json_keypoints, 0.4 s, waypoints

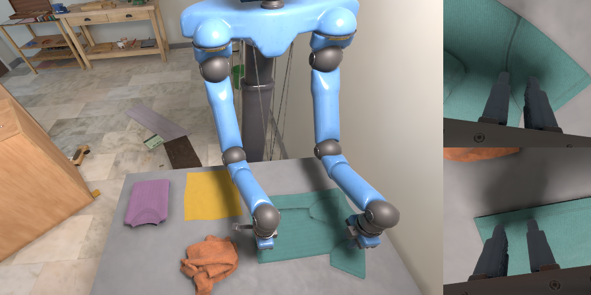R 599 -107 845, -2 0 -100, -100 -3 2, 26. L 623 211 846, 0 0 -100, 100 3 0, 22. Base. Camera 847 -215 1643, -68 0 -73, 7 100 -6
{"right": {"points": [601.3, -106.7, 965.3, 622.2, -106.2, 844.9, 575.8, -107.5, 845.8]}, "left": {"points": [623.5, 211.0, 966.4, 643.9, 212.0, 846.3, 602.2, 210.9, 846.5]}, "base": [0.0, 0.0, 0.000]}

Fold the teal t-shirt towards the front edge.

{"right": {"points": [651.2, -107.3, 948.8, 664.3, -106.7, 827.2, 618.0, -108.3, 831.1]}, "left": {"points": [693.8, 214.4, 954.6, 714.6, 214.7, 834.6, 672.8, 213.3, 834.6]}, "base": [0.1, 0.1, 0.000]}
